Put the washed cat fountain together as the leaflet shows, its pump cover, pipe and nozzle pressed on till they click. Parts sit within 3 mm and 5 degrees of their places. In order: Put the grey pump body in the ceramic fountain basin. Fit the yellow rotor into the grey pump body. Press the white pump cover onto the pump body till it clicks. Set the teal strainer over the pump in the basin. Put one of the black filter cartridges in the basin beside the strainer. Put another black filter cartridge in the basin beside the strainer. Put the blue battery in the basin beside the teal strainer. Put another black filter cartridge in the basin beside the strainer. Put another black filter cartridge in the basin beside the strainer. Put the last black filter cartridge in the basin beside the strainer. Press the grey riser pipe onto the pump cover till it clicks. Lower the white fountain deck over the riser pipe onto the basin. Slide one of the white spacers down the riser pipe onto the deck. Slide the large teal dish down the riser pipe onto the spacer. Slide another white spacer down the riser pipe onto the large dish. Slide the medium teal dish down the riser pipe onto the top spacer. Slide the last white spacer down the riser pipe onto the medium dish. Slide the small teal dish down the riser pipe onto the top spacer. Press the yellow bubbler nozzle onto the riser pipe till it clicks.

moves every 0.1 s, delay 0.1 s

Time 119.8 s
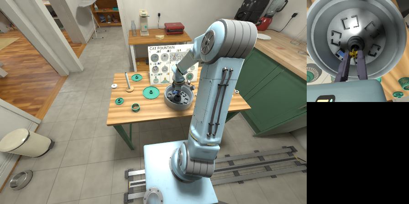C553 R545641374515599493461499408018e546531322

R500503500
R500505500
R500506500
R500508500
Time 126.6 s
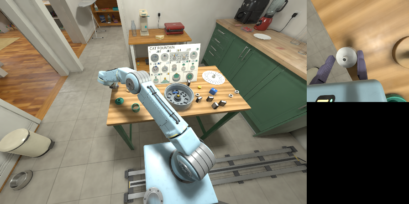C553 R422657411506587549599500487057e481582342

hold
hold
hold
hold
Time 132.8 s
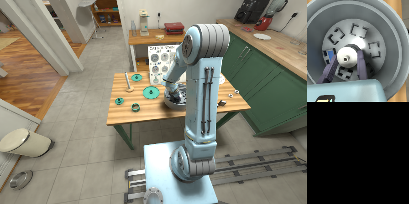C553 R548648371549587506512500401047e534533325

R500499500
R500502500
hold
hold
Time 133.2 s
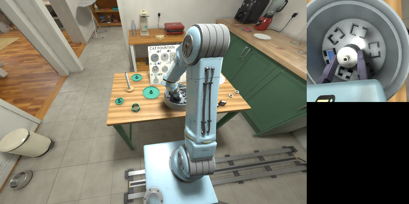C553 R548648371549587506512500401047e534533326

R500501500500499500510
R500501500500499500508
R500500501500500500500
hold
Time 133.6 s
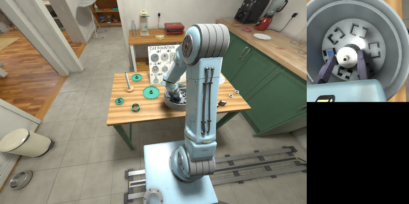C553 R548648371549587506513500401055e534533326

hold
hold
R497495499
R493487497
R485478496
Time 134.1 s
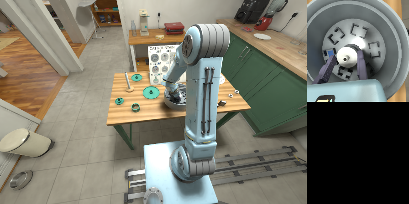C553 R547646370549587506512500401055e534532323

R477472495500500500515
R465474492
R455481488
R449491485
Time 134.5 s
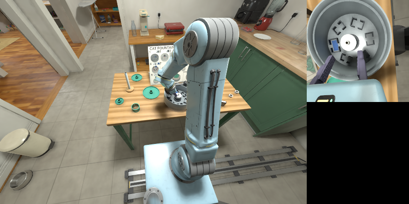C553 R534635367549587506513500401070e529527315

R446497482
R443501481
R443504481
R444507481
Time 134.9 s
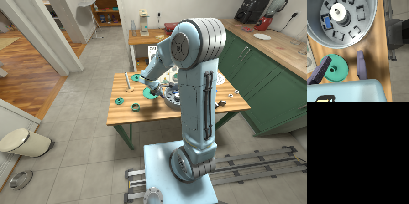C553 R506634358549587506513500401070e519529314

R445507481
R445508481
R446508482500500500500
R453508484
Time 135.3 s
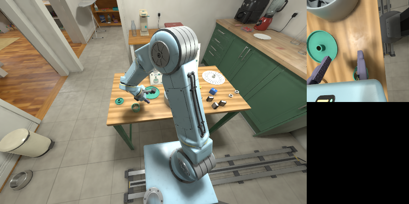C553 R485637351550587506513499401070e506534316

R460509486
R473510490
R482512494500500500500
R491512497
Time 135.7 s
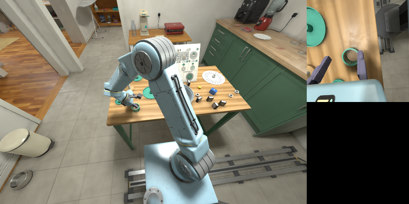C553 R470641346550587506513499401070e497540318

R497511499
R500507500
hold
hold
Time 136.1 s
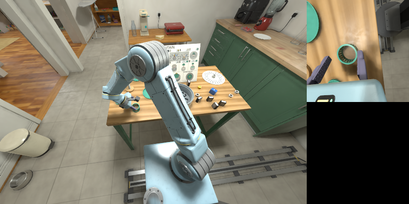C553 R468645345550587506512499401070e495542319

hold
hold
R501505501
R502511501
R501515501
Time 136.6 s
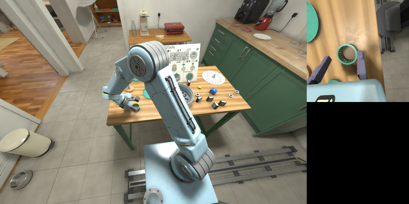C553 R469647345550587506512499401070e494543320

R500516501
R500514501
R500511501
hold
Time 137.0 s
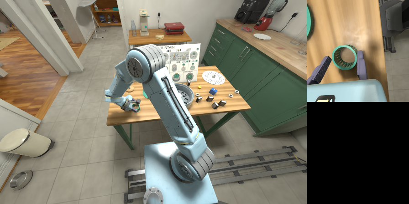C553 R469653346550587506512499401070e492546322

hold
R500500500
hold
R500500500500500500479
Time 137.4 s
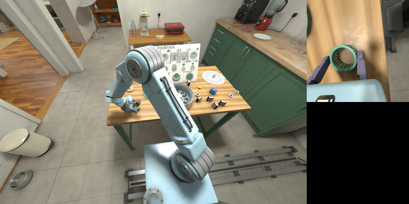C553 R469654346550587506512499401070e492546322

hold
hold
hold
hold
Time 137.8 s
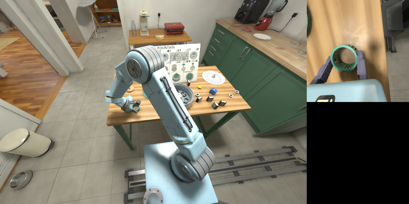C553 R469654346550587506512499401058e492546322

hold
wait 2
R500492500
R502483501
R510471503
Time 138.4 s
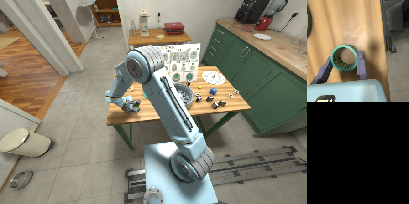C553 R469651346550587506513499401057e494544321

R520463506e527477489
R533463510
R544471513
R551480515
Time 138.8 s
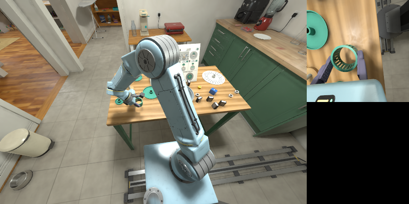C553 R480637349549587506513500401057e507533315

R555486515
R557491517
R556494517
R556495517
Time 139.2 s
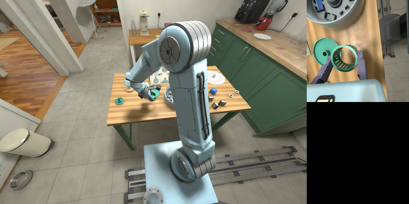C553 R504631357549587506513500401057e521527312

R556495516
R557496516
R554499516
R550503515
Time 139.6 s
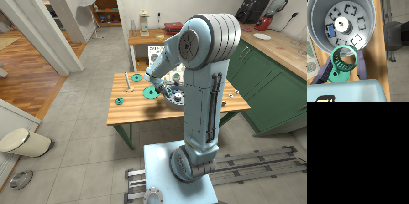C553 R529629364549587506513500401057e531525310

R544508513
R532514510
R518519506
R508518503
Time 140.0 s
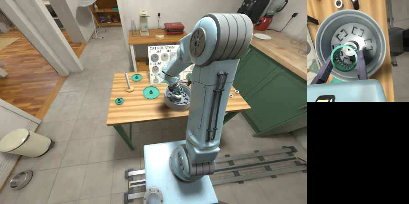C553 R546634369549587506513500401057e535527315

R502513500
R500507500500500500500
R499502500
hold
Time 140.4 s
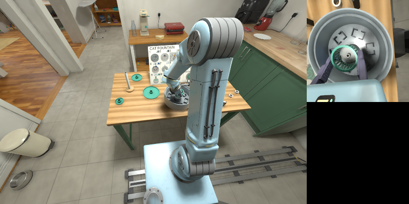C553 R548639369550587506513500401057e535529318

hold
hold
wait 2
R501501501
R501502501
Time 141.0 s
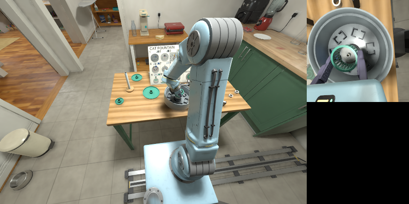C553 R548639369549587506513500401057e535529318

R501503500
R500503500
R500505500
R500506500
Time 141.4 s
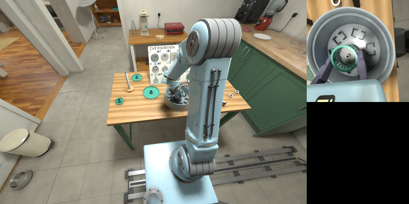C553 R548641369550587506512500401057e535529319

R500509500
R500511500
R500512500
R500512500
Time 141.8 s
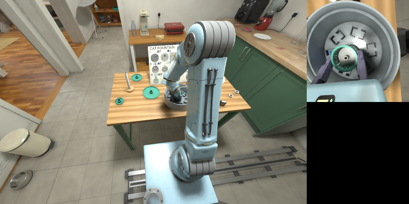C553 R548645369550587506512500401057e534531323

R500513500
R500511500
R500507499
hold
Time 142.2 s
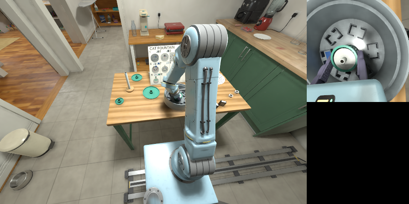C553 R548650369550587506512500401057e533534326

R500500500
hold
R500500500499500500510
R500500500499500500509
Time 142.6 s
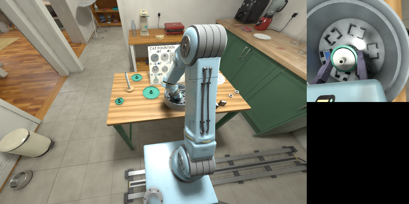C553 R548650369550587506513499401060e533534326

R500500500500500500500
hold
hold
hold
R500493499
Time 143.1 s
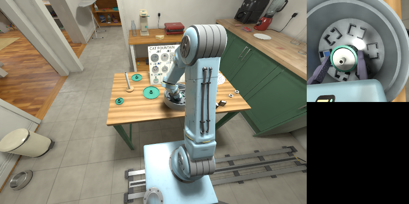C553 R548650369550587506513499401067e533534326

R500484499
R501473499
R503466504
R511469516500502501500
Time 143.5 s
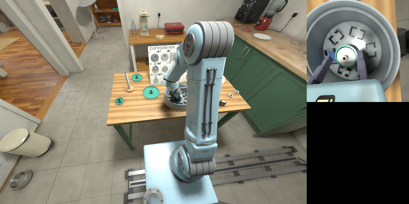C553 R548639370550587506513499401067e535529318

R519475530500503502481
R526485541499503502500
R530492546499504502500
R532498550500504503500
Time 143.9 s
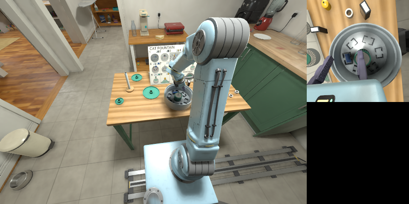C553 R557631384547588503509499400053e541531323

R531502549500504503500e522524531
R530507547500504503500
R527512542500503502500
R519518530501502501500
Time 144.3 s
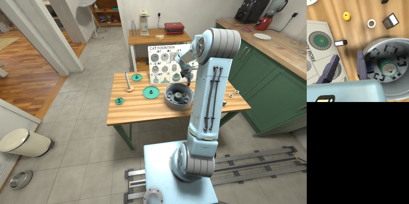C553 R571633404543590500502499400048e550543337

R511523518501501501500
R505520508
R501515503
R499507500
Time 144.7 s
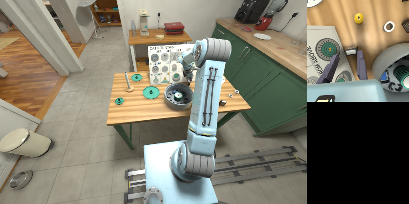C553 R575642411542591499501499400048e552549343

hold
hold
R500500500
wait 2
R501508500500501500500
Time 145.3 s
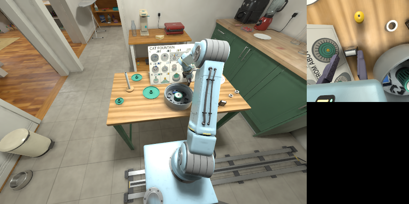C553 R575643411542591500501499400048e552549343

R502516501500502500500
R502519502
R500516502
R500509501
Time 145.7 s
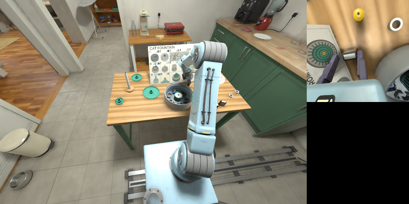C553 R576649411542591499499499400048e552553346

R500503501
hold
hold
R500500500500500500478
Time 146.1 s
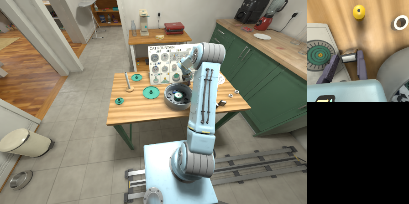C553 R576651412542591499499499400048e552554347

hold
hold
hold
hold
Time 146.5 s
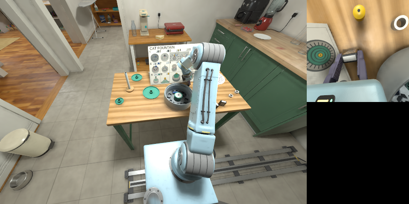C553 R576651412542591499499499400035e552554347

hold
hold
hold
R500491500
R500481499
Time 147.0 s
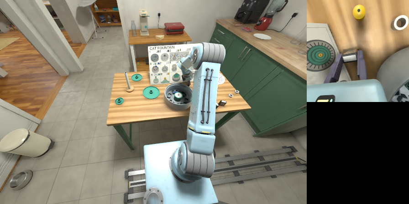C553 R576649411542591499499499400035e552553346

R498466495500501500500
R496456490500503500500
R492454477500506500500
R488461463500509500500
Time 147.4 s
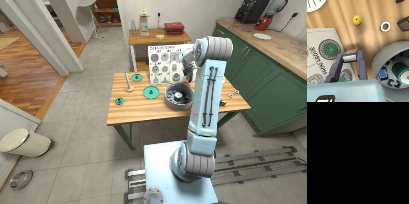C553 R574632406542591498495500400035e550543337

R484473451500512500500
R482486444499514500500
R481499443499514500500
R482509445499514500500
